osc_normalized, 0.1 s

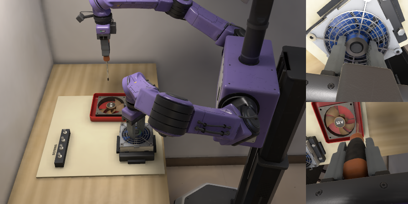R 586 -95 265, -1 1 -100, 24 -97 -1, 30. L 408 143 84, 0 0 -100, -51 -86 0, 37. Camera 196 991 948, 14 -76 -64, -98 -19 2

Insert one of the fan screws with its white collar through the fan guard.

[0.000, 0.000, 0.000, 0.000, 0.000, 0.000, 0.57, 0.000, 0.000, 0.000, 0.000, 0.000, 0.000, -0.11]
